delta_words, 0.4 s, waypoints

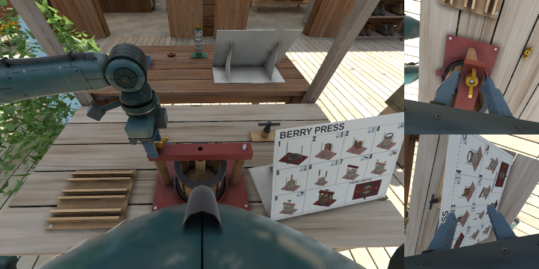R 460 235 229, 0 94 35, 57 28 -77, 52. L -123 343 265, 0 100 0, -2 0 100, 44. Base. Head 0 49. Camera 578, 0 75 66, 100 0 0

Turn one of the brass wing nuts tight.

R right 0 L right 5 up 12 near 8 B500500500
